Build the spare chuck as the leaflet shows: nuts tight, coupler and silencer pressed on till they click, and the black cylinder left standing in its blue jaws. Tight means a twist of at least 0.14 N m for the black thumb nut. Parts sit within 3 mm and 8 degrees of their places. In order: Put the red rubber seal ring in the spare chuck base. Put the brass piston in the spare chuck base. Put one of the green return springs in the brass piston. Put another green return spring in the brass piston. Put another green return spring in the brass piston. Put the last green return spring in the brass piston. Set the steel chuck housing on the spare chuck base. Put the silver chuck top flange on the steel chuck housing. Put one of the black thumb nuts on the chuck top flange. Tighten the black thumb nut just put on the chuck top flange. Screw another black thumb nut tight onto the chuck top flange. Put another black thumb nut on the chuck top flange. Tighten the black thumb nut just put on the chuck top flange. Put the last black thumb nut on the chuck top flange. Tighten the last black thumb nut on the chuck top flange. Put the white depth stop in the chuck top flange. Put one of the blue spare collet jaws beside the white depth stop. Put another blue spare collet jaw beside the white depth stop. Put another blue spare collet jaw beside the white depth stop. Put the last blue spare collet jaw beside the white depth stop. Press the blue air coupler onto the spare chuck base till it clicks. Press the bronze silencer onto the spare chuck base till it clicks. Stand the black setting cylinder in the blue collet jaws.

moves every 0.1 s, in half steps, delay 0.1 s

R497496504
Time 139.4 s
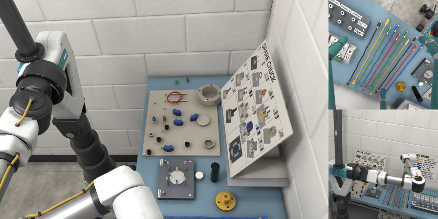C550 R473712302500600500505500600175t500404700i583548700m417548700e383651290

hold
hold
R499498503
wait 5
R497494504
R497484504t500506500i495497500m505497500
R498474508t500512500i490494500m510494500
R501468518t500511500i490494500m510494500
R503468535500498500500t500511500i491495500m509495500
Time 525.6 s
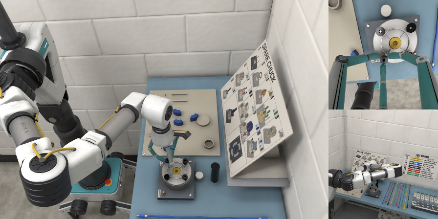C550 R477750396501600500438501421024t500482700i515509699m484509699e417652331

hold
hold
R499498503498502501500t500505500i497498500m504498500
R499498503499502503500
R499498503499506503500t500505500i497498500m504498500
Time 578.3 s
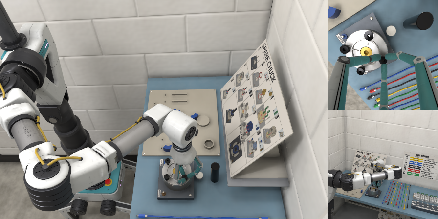C550 R493751379500600500549500413013t500488698i511505698m489509698e417657331

hold
R496498502500504500500t501521492i468494487m523475486
R496498502500508500500
R496498502500508500500
hold
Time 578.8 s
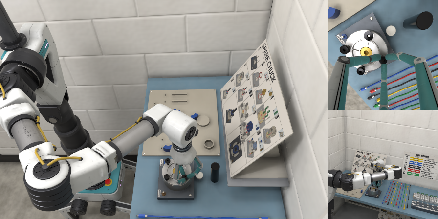C550 R493751379500600500547500412013t500488698i511506698m489509698e417657331

Rt501521492m522474486
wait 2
Rt500511496i484496494m512487494
Rt500499500i500500501m500500501
Ri501501500m499500500
R496498502t500499500m498500500
Rt500499500i500501499m498500499
Rt500498500i501502500m498501500
Rt500496500i502502500m497501500
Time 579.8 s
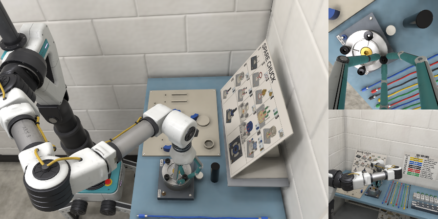C550 R492751379500600500546500411019t500485699i514507699m487510698e417657331

Rt500497500i502502500m498501500
Rt500498500i502501500m498500500
R499496503t500498500i502501500m498500500
Rt500498501m498499501
Rt500498501
R499490503i501501501m499500501
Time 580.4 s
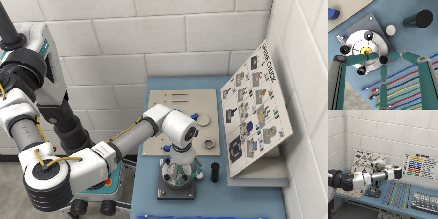C550 R492751379500600500546500411028t500480699i517510699m482511699e417657331

R497476504
R498468513500498500500
R497468529500494500500
R500478550500488500500
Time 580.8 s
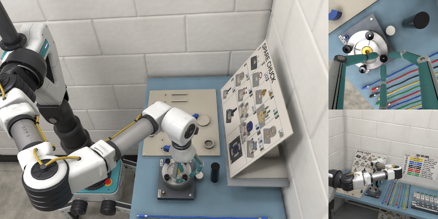C550 R492748380500600500546500411030t500479700i519511700m482511700e416656330

R501488572500480500500
R501498577498478501500e539496529
R499508569498480501500e536496528
R500516550500486500500
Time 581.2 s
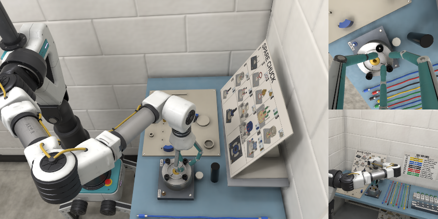C550 R493746390500600500555500417030t500479700i519511700m482511700e421655334

R499526528
R500526512
hold
hold
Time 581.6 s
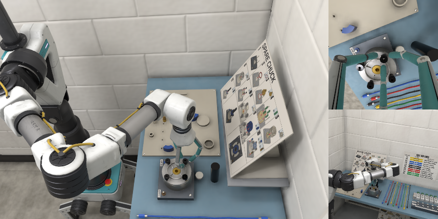C550 R493750395500600500559500419030t500479700i519511700m482511700e425655337

hold
hold
Rt500505500i495497500m505497500
R497498504
Rt500505500i495497500m505497500
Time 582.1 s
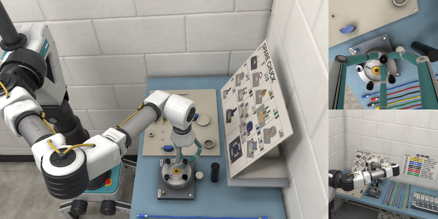C550 R493751395500600500559500419024t500482700i516509700m484509700e425656337

Rt500505500i495497500m505497500
R499496503500502500500t500505500i499499500m505497500
Rt500501500i498498499m502498499
Rt500508496i487492494m513492494
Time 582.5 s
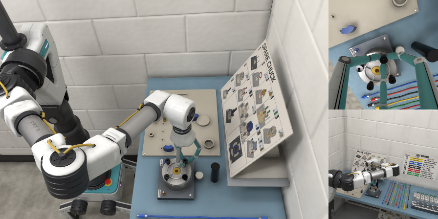C550 R493751395500600500559500419017t500486700i514508701m487508701e425656337

Rt500517493i476486489m523487489
R497498504500506500500i477488490
R497496504500512500500
R497496504500516500500
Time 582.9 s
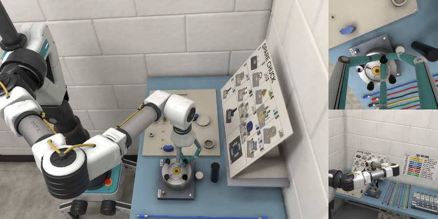C550 R493751395500600500557500418014t500488699i512507699m488507700e425656337

R499496503500516500500t500516494i476488490m523486489
R499496503499516498500
R499496503499516498500t500517494i474488489m523485489
R499496503500518500500t500519492i471487487m526483487
